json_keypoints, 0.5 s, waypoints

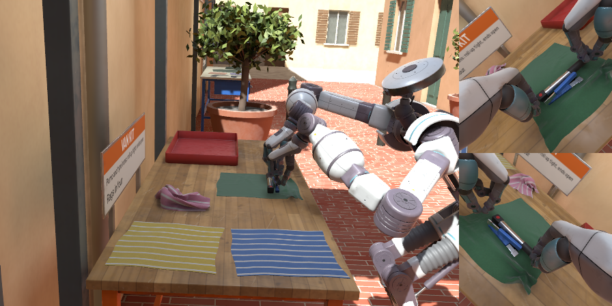R 688 5 908, -7 0 -100, 97 25 -7, 0, tips 20 53 152, 30 66 155, 6 65 154. L 688 209 909, -7 0 -100, -97 23 7, 0, tips 21 -49 153, 26 -67 155, 9 -54 86. Base. Camera 881 1900 1459, 0 -97 -26, -100 -2 4
{"right": {"points": [697.0, 6.0, 1027.6, 678.7, 3.0, 908.7, 698.0, 8.0, 907.2], "thumb": [20.1, 52.9, 152.3], "index": [29.7, 65.8, 154.5], "middle": [5.9, 64.9, 153.6]}, "left": {"points": [696.2, 208.3, 1028.6, 677.9, 211.2, 909.6, 697.3, 206.6, 908.2], "thumb": [20.9, -49.2, 152.6], "index": [25.7, -67.1, 155.3], "middle": [8.8, -54.4, 86.0]}, "base": [0.0, 0.0, 0.000]}

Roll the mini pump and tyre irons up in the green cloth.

{"right": {"points": [655.8, -9.7, 1025.2, 642.8, -11.8, 905.1, 671.2, -8.8, 905.3], "thumb": [21.4, 42.8, 153.4], "index": [29.8, 73.5, 154.5], "middle": [5.9, 73.1, 154.5]}, "left": {"points": [658.9, 214.3, 1026.7, 648.7, 216.2, 906.5, 672.8, 214.3, 906.9], "thumb": [20.6, -39.7, 153.2], "index": [23.7, -76.7, 155.3], "middle": [8.8, -54.3, 92.5]}}
